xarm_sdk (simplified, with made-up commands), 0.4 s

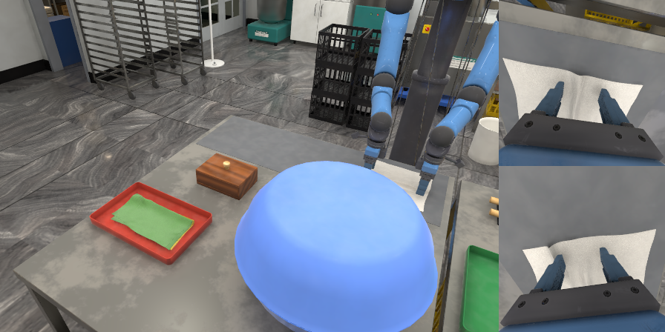R 602 -122 28, -1 0 -100, -100 6 1, 66. L 615 85 28, 1 0 -100, 100 -5 1, 66. Base. Camera 1836 -22 846, -72 -38 -58, -47 88 1
right.set_servo_cartesian([602.4, -121.8, 28.2, 179.6, -0.1, -93.2])
right.set_gripper_position(595)
left.set_servo_cartesian([614.6, 84.6, 28.4, 179.4, 0.2, 87.2])
left.set_gripper_position(593)
base.move(0.0, 0.0, 0.0)

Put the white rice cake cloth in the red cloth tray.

right.set_servo_cartesian([602.9, -100.0, 25.3, 179.6, -0.1, -91.2])
right.set_gripper_position(504)
left.set_servo_cartesian([607.1, 83.3, 25.7, 179.9, 0.1, 88.7])
left.set_gripper_position(503)
base.move(0.1, -0.1, 0.0)
